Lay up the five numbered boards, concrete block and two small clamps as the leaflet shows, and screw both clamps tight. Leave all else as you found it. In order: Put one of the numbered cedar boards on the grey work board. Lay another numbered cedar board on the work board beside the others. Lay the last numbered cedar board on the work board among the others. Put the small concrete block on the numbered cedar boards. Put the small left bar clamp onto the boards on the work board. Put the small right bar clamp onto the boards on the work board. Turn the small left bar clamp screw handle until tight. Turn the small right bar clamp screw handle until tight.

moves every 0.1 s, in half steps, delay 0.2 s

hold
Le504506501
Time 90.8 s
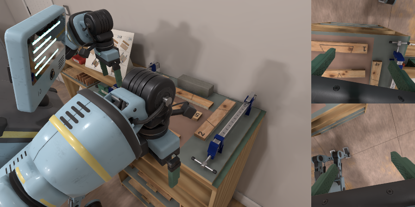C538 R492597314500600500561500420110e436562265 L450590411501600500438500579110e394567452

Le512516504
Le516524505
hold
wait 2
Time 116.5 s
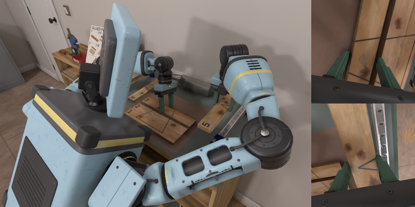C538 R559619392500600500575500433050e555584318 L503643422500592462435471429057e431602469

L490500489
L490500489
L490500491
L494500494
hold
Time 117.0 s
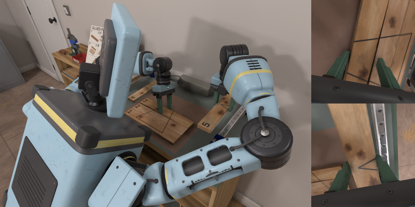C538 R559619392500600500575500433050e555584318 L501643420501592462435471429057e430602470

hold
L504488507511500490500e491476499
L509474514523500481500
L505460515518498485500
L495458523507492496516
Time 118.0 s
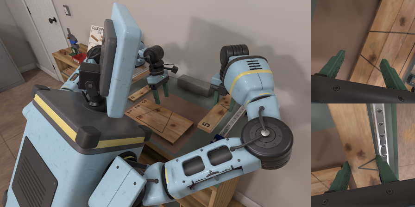C538 R559619392500600500575500433050e555584318 L496630438515597483466489407073e417590473

L470484580509424514500
L469486581505424515500
L469486581505424515500e482498504
L465484584503424516500
L465484584501428515500
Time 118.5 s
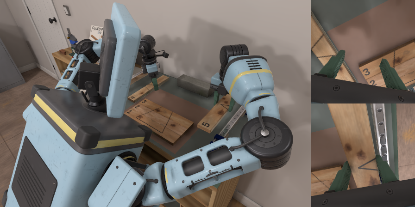C538 R559619392500600500575500433050e555583318 L488626458510599497531494405073e408584473

L470484572499444511500
L477490555498462507500
L487494530499480504500
hold
hold
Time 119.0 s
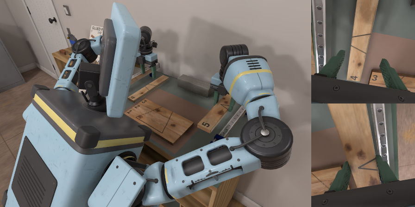C538 R559619392500600500575500433050e555583318 L480623477500600500575499434073e405583473

hold
L500520500500502500500
L500540500
L501562502500502500500
L501574502
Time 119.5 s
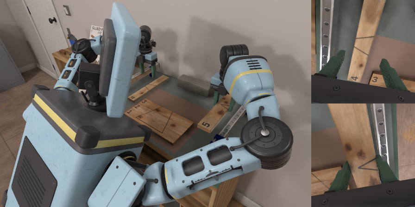C538 R559619392500600500575500433050e555583318 L481627477500600500575500434073e405585474

L500576500
L500564500
L500546500e498514505
L500532500
L500514500
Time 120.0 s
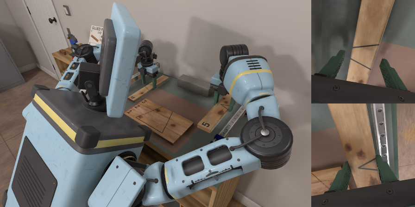C538 R559619392500600500575500433050e555584318 L481644477500600500574500433073e404593477

hold
hold
L499500498500500500460
L500500500500500500460
L500500500500500500460
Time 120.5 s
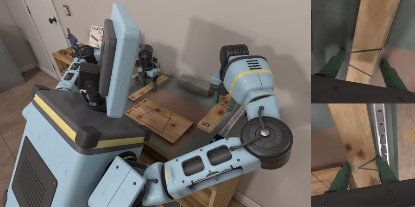C538 R559619392500600500575500433050e555584318 L481646477500600500574500433072e404593478

L500500500500500500460
L500500500500500500490
L500500500500500500490
L500500500500500500490
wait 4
L500478500
L501450497500504500500
L510420486500522500500
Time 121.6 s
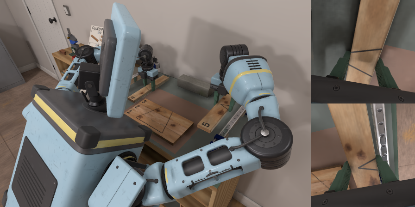C538 R559619392500600500575500433050e555584318 L481645477500600500574500433050e404593477

L519404475500542500500
L535412454500560500500
L547434435500570500500e555470470
L557462425500574500500e563478468
L558482423500574500500e564490470
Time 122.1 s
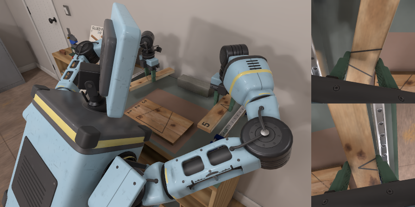C538 R559619392500600500575500433050e555584318 L486625469500600500546500411050e413584472

L558496423500574500500e564500470
L557502421499574498500e564506470
L559514420499574498500e565510467
L559526420499572498500
L551554432500568500500
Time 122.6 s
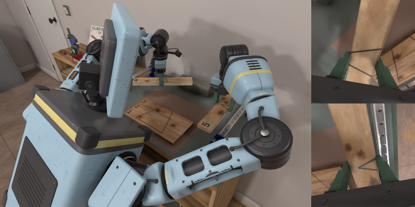C538 R559619392500600500575500433050e555583318 L504622446500600500471500404050e431584463

L539574448500558500500
L522572471499534498500
L507554489499512498500
L499528498
L498508501
